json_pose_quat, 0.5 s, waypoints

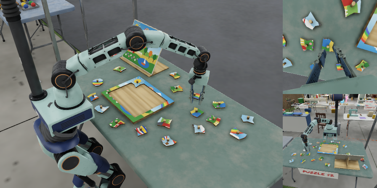R 631 -268 92, -1 1 -100, -53 85 1, 34. Base. Camera -284 -1068 1019, 46 66 -59, 81 -59 -3
{"arm": {"position": [0.631, -0.268, 0.092], "rotation": [0.002, 0.276, -0.961, -0.005], "gripper": 0.034}, "base": [0.000, 0.000, 0.000]}

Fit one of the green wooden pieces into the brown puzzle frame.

{"arm": {"position": [0.634, -0.280, 0.092], "rotation": [0.001, 0.260, -0.966, 0.000]}, "base": [-0.001, 0.000, 0.000]}
